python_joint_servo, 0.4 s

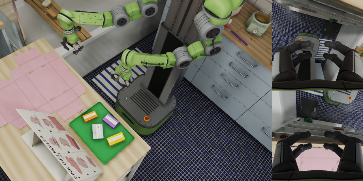R joints 28 -7 63 47 134 137 0, 467 -372 896, -3 13 -99, -20 97 14, 31, tips 18 -24 131, 18 24 130, -18 24 130, -18 -24 130. L joints -31 -30 72 63 143 124 -90, 398 -22 896, 3 -14 -99, 19 -97 14, 31, tips 18 23 131, 18 -23 130, -18 -23 130, -18 23 130. Torso joints 758. Base. Camera 1057 503 2157, -46 -28 -84, -70 70 15
right.servo_j([0.487, -0.122, 1.101, 0.812, 2.345, 2.397, 0.005])
right.gripper.move(0.031)
right.move_thumb(0.018, -0.024, 0.131)
right.move_index(0.018, 0.024, 0.130)
right.move_middle(-0.018, 0.024, 0.130)
right.move_ring(-0.018, -0.024, 0.130)
left.servo_j([-0.538, -0.519, 1.263, 1.094, 2.490, 2.163, -1.570])
left.gripper.move(0.031)
left.move_thumb(0.018, 0.023, 0.131)
left.move_index(0.018, -0.023, 0.130)
left.move_middle(-0.018, -0.023, 0.130)
left.move_ring(-0.018, 0.023, 0.130)
torso.move(0.758)
base.move(0.000, 0.000, 0.000)

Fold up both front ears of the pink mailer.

right.servo_j([0.488, -0.126, 1.104, 0.815, 2.343, 2.399, 0.003])
right.gripper.move(0.032)
right.move_thumb(0.018, -0.023, 0.131)
left.servo_j([-0.539, -0.522, 1.264, 1.097, 2.490, 2.164, -1.569])
left.move_index(0.018, -0.023, 0.131)
left.move_middle(-0.018, -0.023, 0.131)
left.move_ring(-0.018, 0.024, 0.131)
base.move(0.100, 0.005, -0.108)
